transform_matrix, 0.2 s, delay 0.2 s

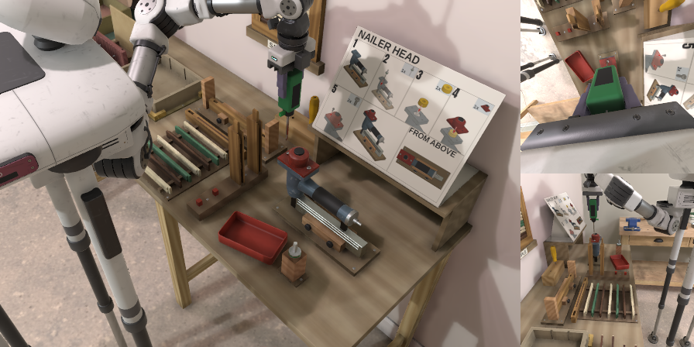R 654 -93 402, 0 0 -100, 100 8 0, 42. Base. Camera -31 -832 1110, 44 55 -70, 78 -62 0
matrix: -0.078 0.997 -0.003 0.654 0.997 0.078 0.000 -0.093 0.000 -0.003 -1.000 0.402; gripper: 0.042
base: 0.000 0.000 0.000

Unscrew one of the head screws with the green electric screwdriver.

matrix: -0.079 0.997 -0.006 0.654 0.997 0.079 -0.003 -0.094 -0.003 -0.006 -1.000 0.396; gripper: 0.032
